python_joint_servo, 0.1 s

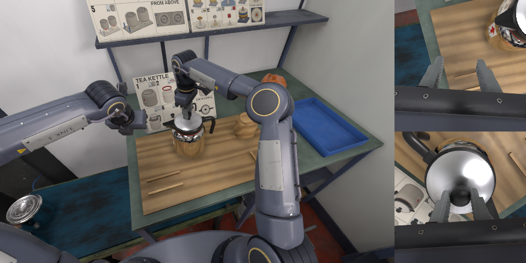R joints -8 52 28 54 141 -89 155, 592 -71 235, 0 0 -100, -84 55 0, 30. L joints 28 29 66 101 121 -66 44, 497 122 271, 40 -7 -91, -17 -98 0, 51. Torso joints 588. Base. Head -10 48. Camera 51 -14 720, 66 -12 -74, -18 -98 0
right.servo_j([-0.138, 0.912, 0.481, 0.936, 2.457, -1.549, 2.712])
right.gripper.move(0.030)
left.servo_j([0.483, 0.507, 1.153, 1.768, 2.115, -1.146, 0.772])
left.gripper.move(0.051)
torso.move(0.588)
base.move(0.000, 0.000, 0.000)
head.move(-0.181, 0.833)

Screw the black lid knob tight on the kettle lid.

right.servo_j([-0.145, 0.910, 0.464, 0.934, 2.469, -1.547, 2.811])
right.gripper.move(0.040)
head.move(-0.182, 0.832)
